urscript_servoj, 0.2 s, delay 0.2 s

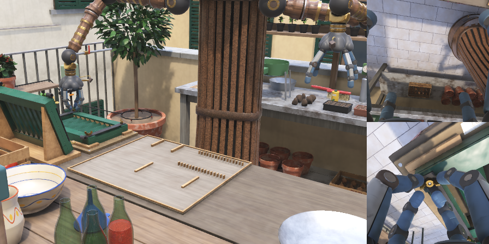R joints 101 99 -144 90 103 -36 -22, 244 -818 97, 0 0 -100, 100 1 0, 26, tips 0 -23 179, 31 3 182, 0 22 179, -22 0 179. L joints 105 82 -83 130 88 -101 154, 396 548 404, 0 0 -100, 63 -77 -1, 195, tips 0 110 179, 110 0 179, 0 -110 179, -110 0 179. Torso joints 556. Base. Camera 2086 580 728, -89 -35 -31, -37 93 1
servoj([1.7559, 1.7193, -2.5179, 1.5776, 1.8044, -0.6348, -0.3817]) # right
rq_move(221) # right
set_thumb([0.000, -0.023, 0.179]) # right
set_index([0.031, 0.003, 0.182]) # right
set_middle([0.000, 0.022, 0.179]) # right
set_ring([-0.022, 0.000, 0.179]) # right
servoj([1.8258, 1.4235, -1.4519, 2.2686, 1.5316, -1.7592, 2.6882]) # left
rq_move(0) # left
set_thumb([0.000, 0.110, 0.179]) # left
set_index([0.110, 0.000, 0.179]) # left
set_middle([0.000, -0.110, 0.179]) # left
set_ring([-0.110, 0.000, 0.179]) # left
set_torso([0.556])
set_base([0.000, 0.000, 0.0000])

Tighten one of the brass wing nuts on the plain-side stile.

servoj([1.7601, 1.7399, -2.4772, 1.5722, 1.8329, -0.6797, -0.4030]) # right
set_index([0.023, 0.000, 0.179]) # right
set_middle([0.000, 0.023, 0.179]) # right
set_ring([-0.023, 0.000, 0.179]) # right
servoj([1.8235, 1.4237, -1.4522, 2.2676, 1.5311, -1.7592, 2.6895]) # left
set_base([0.000, 0.000, -0.0007])
